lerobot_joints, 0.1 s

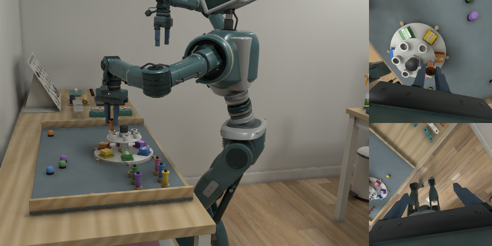R joints 139 42 -109 106 -52 96 -120, 378 -174 389, 0 0 -100, 0 -100 0, 110. L joints 56 77 -57 119 -97 93 -53, 370 351 139, 0 0 -100, 100 -5 0, 22. Torso joints 400. Base. Camera -329 1688 557, 29 -92 -27, -95 -31 4
{"right_j1.pos": 138.8, "right_j2.pos": 42.0, "right_j3.pos": -108.8, "right_j4.pos": 105.8, "right_j5.pos": -52.2, "right_j6.pos": 95.9, "right_j7.pos": -120.3, "right_grip.pos": 100, "left_j1.pos": 55.6, "left_j2.pos": 77.0, "left_j3.pos": -57.4, "left_j4.pos": 119.1, "left_j5.pos": -97.1, "left_j6.pos": 92.7, "left_j7.pos": -53.2, "left_grip.pos": 20, "t1.pos": 400.4, "forward.pos": 0.0, "left.pos": 0.0, "turn_left.pos": 0.0}

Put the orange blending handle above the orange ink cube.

{"right_j1.pos": 138.8, "right_j2.pos": 42.0, "right_j3.pos": -108.7, "right_j4.pos": 105.8, "right_j5.pos": -52.2, "right_j6.pos": 95.9, "right_j7.pos": -120.3, "right_grip.pos": 100, "left_j1.pos": 55.6, "left_j2.pos": 76.8, "left_j3.pos": -57.5, "left_j4.pos": 118.8, "left_j5.pos": -96.9, "left_j6.pos": 92.8, "left_j7.pos": -53.3, "left_grip.pos": 30, "t1.pos": 400.3, "forward.pos": -0.1, "left.pos": 0.1, "turn_left.pos": 0.0}
